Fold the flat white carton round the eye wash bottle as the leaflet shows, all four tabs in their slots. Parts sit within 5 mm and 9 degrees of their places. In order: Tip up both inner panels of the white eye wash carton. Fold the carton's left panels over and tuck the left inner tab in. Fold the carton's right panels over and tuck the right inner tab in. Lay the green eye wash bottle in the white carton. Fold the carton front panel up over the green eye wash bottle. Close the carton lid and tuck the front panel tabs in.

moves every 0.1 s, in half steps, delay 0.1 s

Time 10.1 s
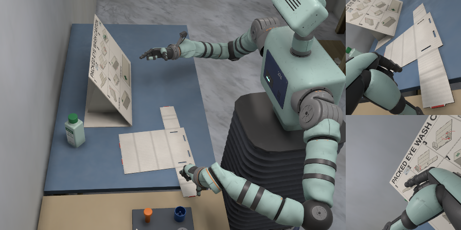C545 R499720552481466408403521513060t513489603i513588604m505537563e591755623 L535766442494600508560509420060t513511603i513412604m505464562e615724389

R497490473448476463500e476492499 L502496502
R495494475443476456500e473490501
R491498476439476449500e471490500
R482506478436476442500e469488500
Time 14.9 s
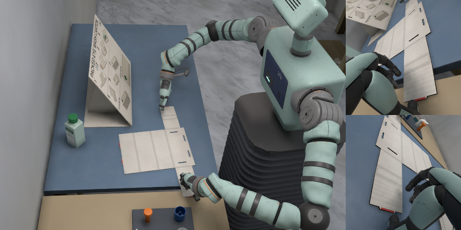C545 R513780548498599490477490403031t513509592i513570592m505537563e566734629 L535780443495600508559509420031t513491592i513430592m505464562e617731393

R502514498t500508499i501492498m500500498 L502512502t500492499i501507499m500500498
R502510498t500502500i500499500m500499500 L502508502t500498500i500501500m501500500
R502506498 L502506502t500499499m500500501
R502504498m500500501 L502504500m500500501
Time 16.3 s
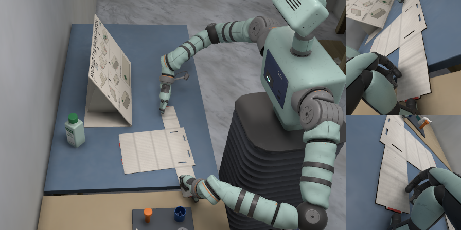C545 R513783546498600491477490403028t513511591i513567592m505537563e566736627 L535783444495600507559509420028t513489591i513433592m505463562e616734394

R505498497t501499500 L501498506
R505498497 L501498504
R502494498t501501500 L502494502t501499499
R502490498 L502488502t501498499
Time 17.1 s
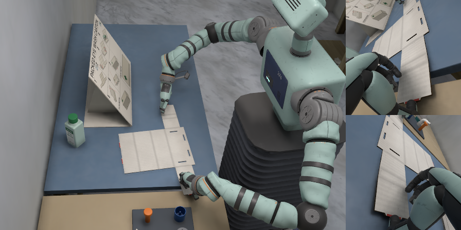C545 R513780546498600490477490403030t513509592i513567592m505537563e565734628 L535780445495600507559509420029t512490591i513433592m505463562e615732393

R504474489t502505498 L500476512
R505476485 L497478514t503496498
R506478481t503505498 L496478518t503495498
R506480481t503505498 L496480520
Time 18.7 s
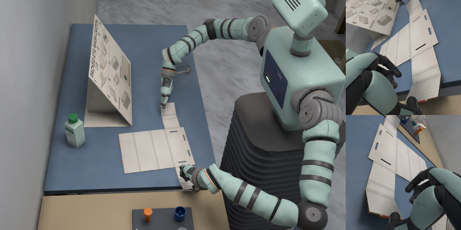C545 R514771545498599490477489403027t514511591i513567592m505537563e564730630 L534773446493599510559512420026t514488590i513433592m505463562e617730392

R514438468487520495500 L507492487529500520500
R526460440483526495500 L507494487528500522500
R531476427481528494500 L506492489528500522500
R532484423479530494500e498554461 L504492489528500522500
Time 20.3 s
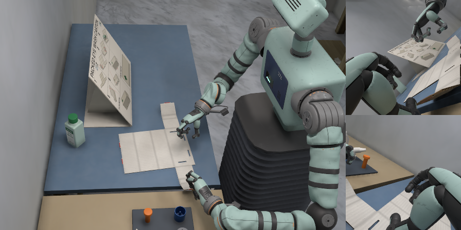C545 R534760483487582444414463466027t513511591i513567592m505537563e579768579 L535768441457570557542571444027t513488590i513433592m505463562e634751406

R516554450481530494500e552516453
R513566468482528496500
R509542485488516498500
R505512497
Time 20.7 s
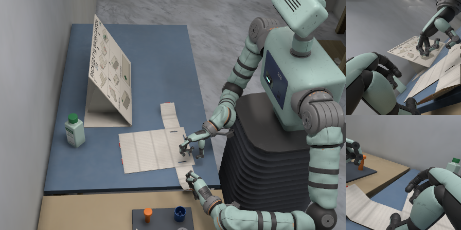C545 R536771471477574437407464491027t513511591i513567592m505537563e589771569 L535768441457570557543571444027t513488590i513433592m505463562e634751406

hold
R499498504
hold
hold
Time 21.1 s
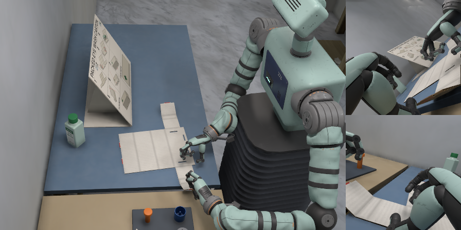C545 R537773470477573436407464493027t513511591i513567592m505537563e590771568 L535768441457570557543571444027t513488590i513433592m505463562e633751406

R501496504
R499496504 L503496505
hold
L501498504500502500500
hold
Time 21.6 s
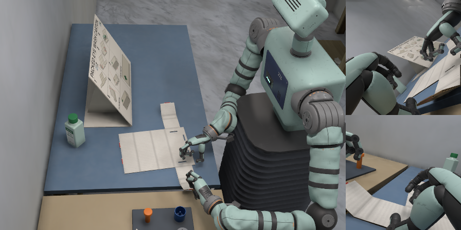C545 R536773470477573436407464493027t513511591i513567592m505537563e590771568 L535768442457570557543571444027t513488590i513433592m505463562e634751406

hold
Lt500501501i500499501m500500501
Lt501504507i500494508m500499510
Lt502510512i502486513m499492527
Lt499517512i502484511m498468539
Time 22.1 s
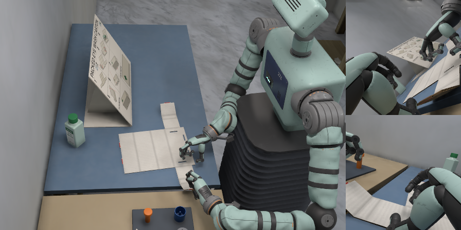C545 R536773470477573436407464493027t513511591i513567592m505537563e590771568 L535768442458570557542571444031t514490594i513429596m505464568e633751406

Lt500518507i504487506m499450533
Lt501513502i504494501m499454517
Lt500506500i503495499m500476503
Lt499503499m500489499
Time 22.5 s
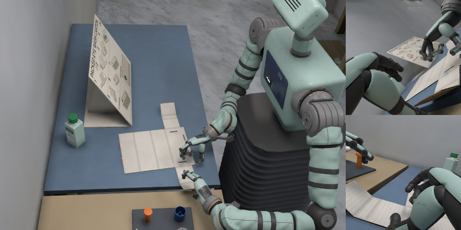C545 R536773470477573436407464493027t513511591i513567592m505537563e590771568 L535768442458570557542571444080t515509604i517414605m503417606e633751406

Lt498501500
Li500499500
Rt510505503i500506503m500500504
Rt530520502i501521506m499507524
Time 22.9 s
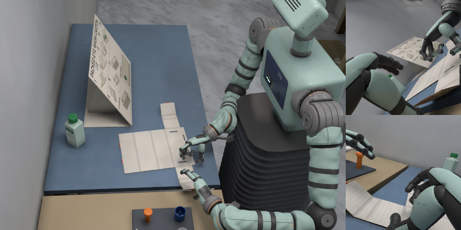C545 R536773470477573436407464493027t513512591i513567592m505537563e590771568 L535768442458570557542571444080t513510603i518410604m503411605e633751406

Rt543538493i502542498m497541542
Rt537553480i506544489m498578529
Rt513557471i508530487m499582504
Rt493545474i507514490
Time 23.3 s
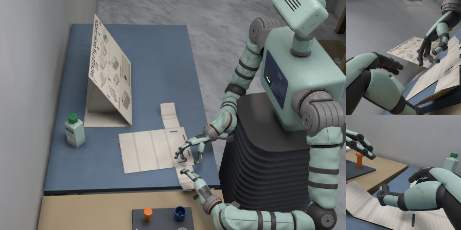C545 R536773470477573436407464493032t555542588i515604593m503569605e590771568 L535768442458570557542571444080t513510603i518411604m503411605e633751406

Rt489525483i505506495m501522486
Rt492507497i500496505m500501499
Rt494491508i494472520m500471513
Rt489477512i492443525m500429504
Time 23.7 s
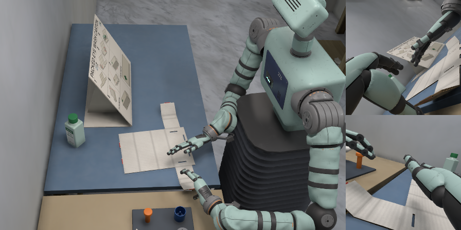C545 R536773470477573436407464493023t552585562i522618584m503623591e590771568 L535768442458570557542571444080t513510603i518411604m503411605e633751406

Rt480466508i495432516m502421476
Rt472463498i498449504m502443463
Rt479472495m502477464
Rt487485495i500491498m501495483
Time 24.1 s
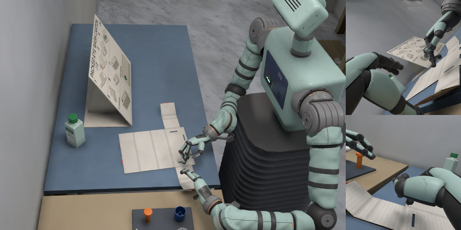C545 R536773470477573436407464493000t532555573i514552608m504542579e590771568 L535768442458570557542571444080t513510603i518411604m503411605e633751406

Rt494493498i500498499
R502500502t497498498i500498499
R502514502t499499499 L500498508
R500530502t498498498i500498499 L497500516
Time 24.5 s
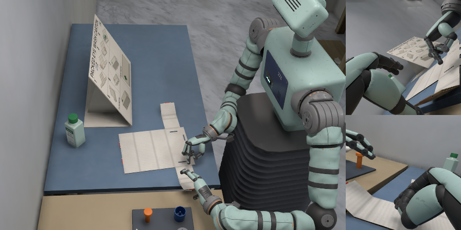C545 R536773470477573436407464493000t520539569i514541605m505537563e590771568 L535768442458570557542571444080t513510603i518411604m503411605e633751406

R500532502i500497499 L496502520
R500524502 L498502520
R502514502 L498502520
R502508502 L496502520
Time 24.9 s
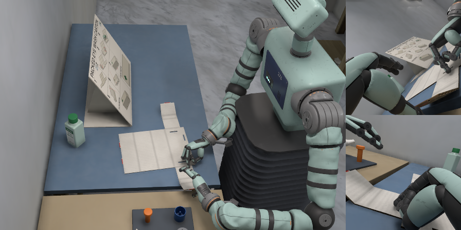C545 R536780470476573436407464493000t518537568i515539604m505537563e591771570 L534769446458570557542571444080t513510603i518411604m503411605e632753408

Ri500501500 L494500531500498500500
L491498543
Ri500501501 L491496547
R500506502i500500501 L492494541
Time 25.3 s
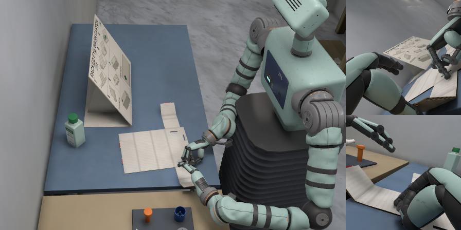C545 R536780470476573436407464493000t518537567i515540604m505537563e591771570 L533770452457570557543571444080t512511603i518411604m503411605e631755409

L495488534
R500506502502500500500i500499500 L495480525
Ri499501500 L495478525
Ri499502500 L494480529t502498501
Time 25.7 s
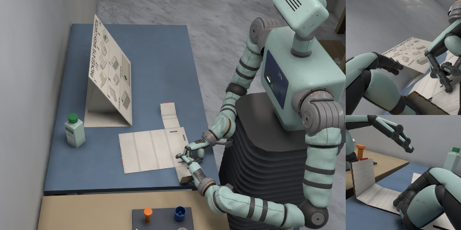C545 R536780470476573436407464493000t518537567i515539604m505537563e591771570 L531768459457570557543571444080t512513602i518411604m503411605e629755410

L494488531t502497501
Ri499502501 L496494532t503496501
Ri499505502 L496498530t503495502
Ri499500500 L495502525
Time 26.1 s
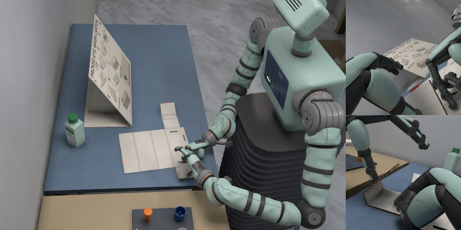C545 R536780470476573436407464493000t518537567i514540604m505537563e591771570 L530765466457571556543571444080t511511603i518411604m503411605e626756411

Ri499501500 L498500508
Ri500499500 L502496490500500500500t503498501
Ri499502500 L505494475
L507494467
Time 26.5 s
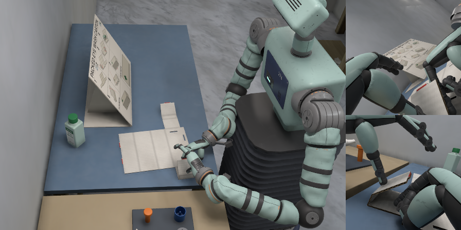C545 R536780470476573436407464493000t518537567i515540604m505537563e591771570 L530765466458571556543571444080t514508604i518411604m503411605e627755410

R500496502i499501500 L509498467t501501499
R497484505e491498502 L508504469t500502499
R491478533506500499500e485496526 L507512477t498502499
R485482566512498500500i500499500 L505516485
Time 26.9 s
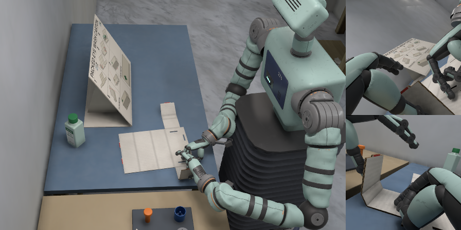C545 R536779471476574437407464493000t518537567i514541605m505537563e589771572 L531766458457571557543571444080t515509604i518411604m503411605e630755409

R482488582514496501500 L505516495
R479494584514496501500 L502514502
R480496582515498499500i500499500e480490567 L498510508t500501500
R480498578515498499500e479486565 L498504512
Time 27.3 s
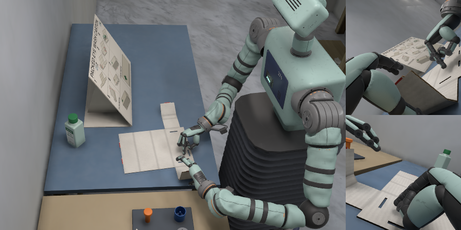C545 R531777489478580444407465487000t518537567i514540605m505537563e586769587 L532770457457571557542571444080t513510603i518411604m503411605e630756411

R488508551 L499500516
R496516520 L498498520
R502516502 L498498520
R502512500 L498494520
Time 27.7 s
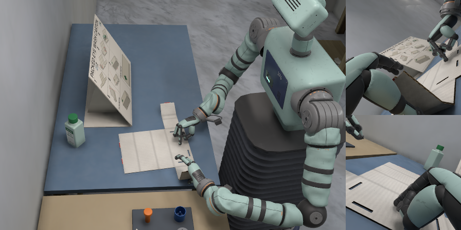C545 R529779498479583448407466484000t518537567i514540605m505537563e585768593 L531771460457571556543571444080t513511603i518411604m503411605e629757412

L498482520
R500506500 L498468518
L496464518
L496464522e487486485
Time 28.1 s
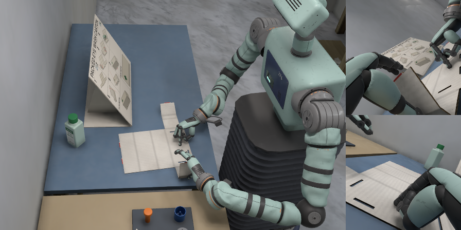C545 R529780498478583448407466484000t518537567i514540605m505537563e586768593 L530768464457571556543571443080t512512603i518411604m503411605e628756411

L495468527t501498501e484488487
L494472531t501497501
L495478534
L493480533t502496501
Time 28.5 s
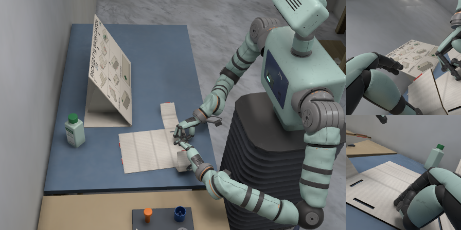C545 R529780498478583448407466484000t518537567i514540605m505537563e586768593 L529761470457571556543571443080t512512603i518411604m503411605e623753408

L493486535
L494492531t502490502i500506501m500503500
L500502500t501486502i500511501m500509500
L507508465t500484501i500515501m500513500
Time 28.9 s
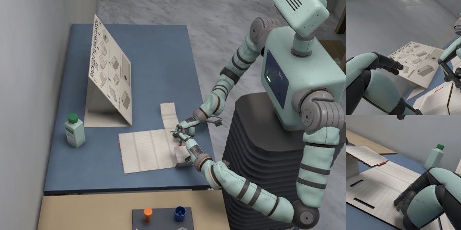C545 R529780498478583448407466484000t518537567i514540605m505537563e586768593 L528758475458571556543570443080t512509603i518412604m503411605e620753408

R500506500 L513502454504504503500t499487500i500513500m500513500
L516492460504508503500t500488500i500512500m500512500
L518488463504508503500t500487500i500512500m500512500
L517490465504508503500t500485500i500512500m500512500
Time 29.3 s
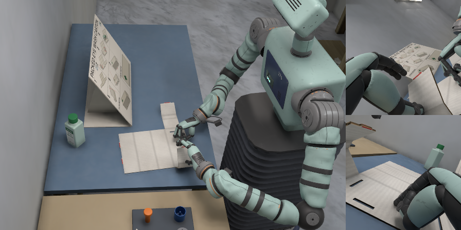C545 R529780498478583448407466484000t518537567i514540605m505537563e586768593 L530758467459570558540572443053t512493604i518429605m503426605e625752407

L515498464504508503500t500487500i500512500m500512500
L514504462504508501500t500494500i500505500m500512500
L513510466504508501500t500498500i500505500m500505500
L512518470504508503500t500498500i500503500m500505500
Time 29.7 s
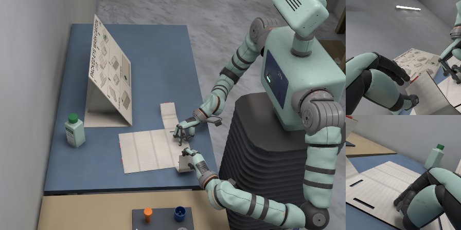C545 R529780498478583448407466484000t518537567i514540605m505537563e586768593 L534758458462567563535574443024t512478604i518442605m503442605e628752406

L511526476504510503500t501495499i500505499m500500499
L508532481504510503500t500499500i500501500m500501500
L506536489502508500500t501496499i500504499m500501500
L505538495502508500500t501490497i500507498m500504499
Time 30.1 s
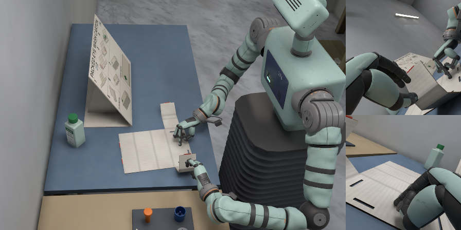C545 R529780498478583448407466484000t518537567i514540605m505537563e586768593 L536764453464564568530577443018t513476604i518446605m503443605e628753408

L503538496504508503500t500501500i500499500m500499500
L503536496504508503500m500500501
L502522498m500499501
hold
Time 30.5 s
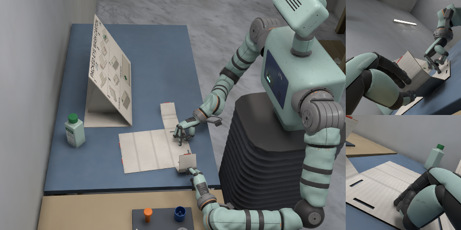C545 R529780498478583448407466484000t518537567i514540605m505537563e586768593 L537773452468562572525579444017t513475604i518446605m503444605e626756411

hold
hold
hold
hold
L498498500
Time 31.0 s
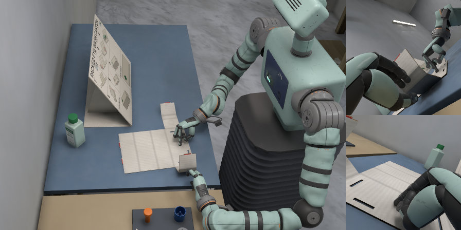C545 R529780498478583448407466484000t518537567i514540605m505537563e586768593 L537774452468562572525578443019t513476604i518445605m503444605e626756411

hold
hold
hold
L495504525
L490508549498500500500
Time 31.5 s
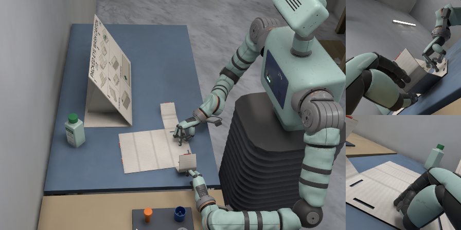C545 R529780498478583448407466484000t518537567i514540605m505537563e586768593 L537774451468562572525578443019t513476604i518445605m503444605e625756411

L490488551495500497500
L491466545489500496500
L494458542485500495500e487480475
L494460540485500493500
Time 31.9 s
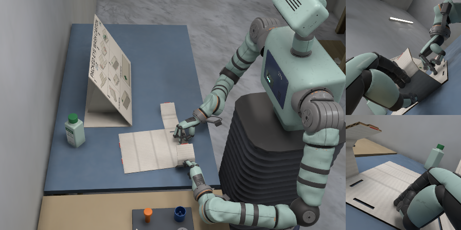C545 R529780498478583448407466484000t518537567i514540605m505537563e586768593 L535772461469566569527575440019t513476604i518445605m503444605e624757413

Ri500500499 L493470537487500493500i500499501
L491480535489500496500
L494494529493500496500
R500504500i500500499 L497506524
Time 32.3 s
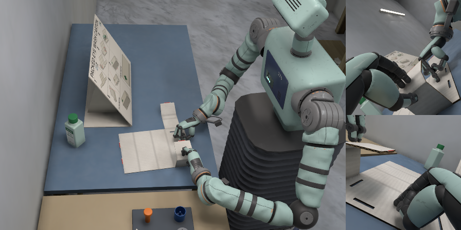C545 R529780498478583448407466484000t518537567i515539604m505537563e586768593 L533766470473575561530567432019t513477604i518444606m503444605e619752408

R502494500i500500499 L499516514504500501500m500501500
R501486496i500500499 L501520506507500504500
R499484475496500499500 L502518500505500503500
R499490455495500497500i500501500 L502516498504500503500t500499501i500502499
